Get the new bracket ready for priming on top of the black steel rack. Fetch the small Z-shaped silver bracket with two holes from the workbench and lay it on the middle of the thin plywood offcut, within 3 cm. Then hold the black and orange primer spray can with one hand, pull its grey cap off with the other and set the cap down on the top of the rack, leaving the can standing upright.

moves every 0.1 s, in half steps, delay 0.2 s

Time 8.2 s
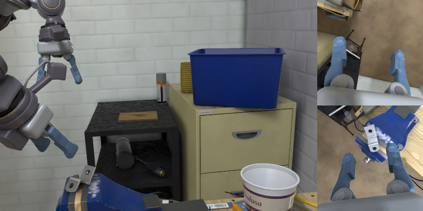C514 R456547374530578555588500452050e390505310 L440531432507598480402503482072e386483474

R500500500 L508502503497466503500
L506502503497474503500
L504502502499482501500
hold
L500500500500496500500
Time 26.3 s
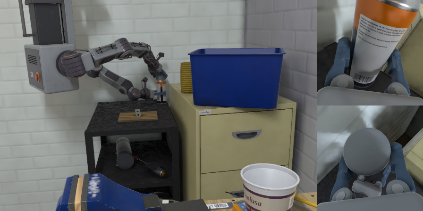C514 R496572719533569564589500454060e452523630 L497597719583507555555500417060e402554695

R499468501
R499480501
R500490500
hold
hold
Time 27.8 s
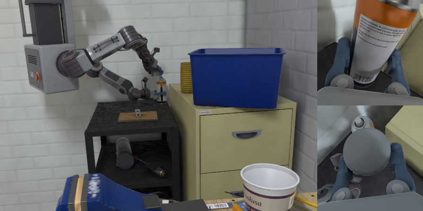C514 R489564695534569565589500454060e464509603 L497597719583507555555500417060e402554695

R490628466
R495634483
R499630493
R500618497
R499594499
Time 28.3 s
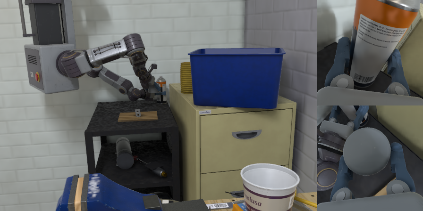C514 R486587682533569564589500454060e469519594 L497597719583507555555500417060e402554695

R499570499
R500550500
R500538500
R500522500
hold
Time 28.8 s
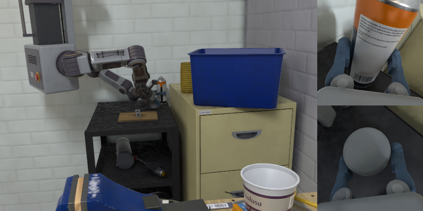C514 R485607682533569564589500454060e471531598 L497597719583507555555500417060e402554695

hold
hold
R501502499499500499512 L500500500500500500512
hold
hold
hold
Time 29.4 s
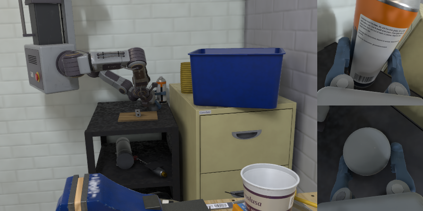C514 R485610682533569564589500454060e470533599 L497597719583507555555500417060e402554695

hold
hold
R497494497 L496500496
R493486490 L485500490
R487470474 L468498478
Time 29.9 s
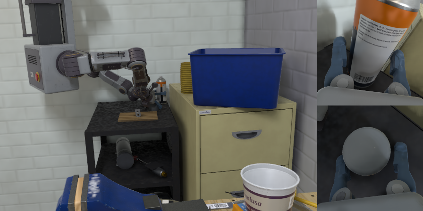C514 R486610681533569564589500454072e470533599 L497597719583507555555500417072e402554695

R478450460 L447494465
R476430451 L433486456
R474416453 L426472451
R480420461 L435464457500500500500
R485436473 L450464468
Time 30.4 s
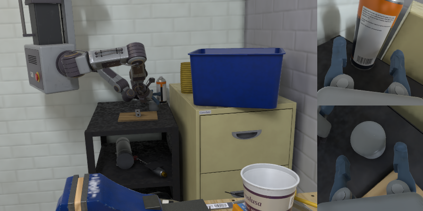C514 R482600674533569564589500454072e471527592 L487596713583507555555500417072e401546702

R492460486 L471474481
R497480494 L486484491
hold
hold
hold
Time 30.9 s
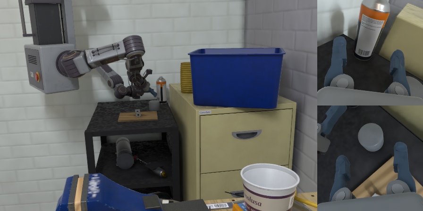C514 R479590670533569564589500454072e470519584 L479590707583507555555500417072e398539709

hold
hold
hold
hold
hold
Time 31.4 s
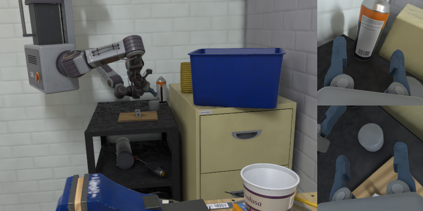C514 R479590670533569564589500454072e470519584 L479590707583507555555500417072e398539709

hold
hold
hold
hold
hold
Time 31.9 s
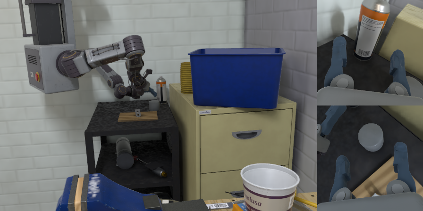C514 R479590670533569564589500454072e470519584 L479590707583507555555500417072e398539709

done
